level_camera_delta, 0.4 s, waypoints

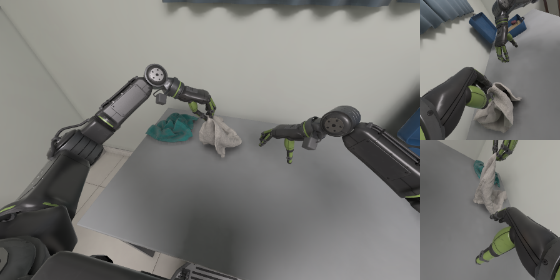R 239 431 368, -1 100 0, -68 -1 74, 96, tips 15 -12 123, 20 102 125, 4 106 125, -13 107 122, -28 105 102. L -13 357 473, 29 96 2, -95 29 -10, 0, tips 14 -44 122, 19 -58 125, 4 -55 124, -12 -52 122, -28 -54 109. Base. Head 13 45. Camera 1338, 0 71 70, 100 0 0

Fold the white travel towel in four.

R500500500t500500500i500504499m500500500r500500500l500500500 L499452474501495494500t504478489i500517493m501505498r500500500l500499500 B500500500 E499500
